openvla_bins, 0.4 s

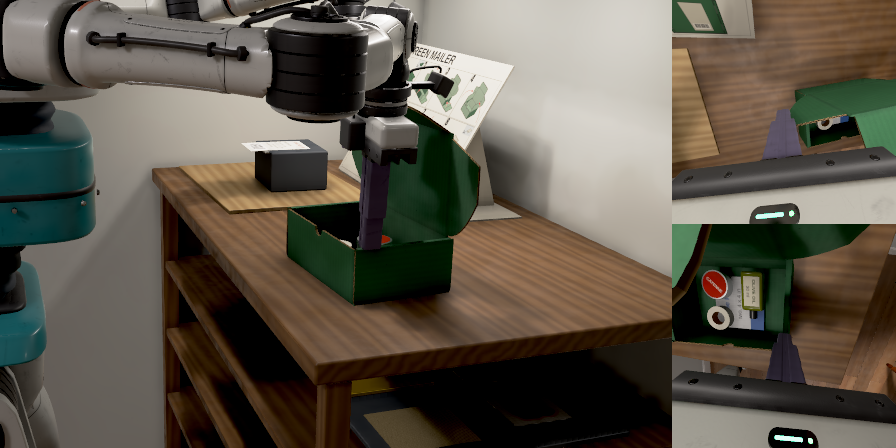R 43 18 1190, -6 93 37, 34 36 -87, 0. L 23 -130 1454, 5 99 11, 44 8 -89, 0. Base. Camera 430, 3 -96 -27

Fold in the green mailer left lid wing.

128 128 128 128 128 128 0 112 136 102 128 128 128 0 128 128 128
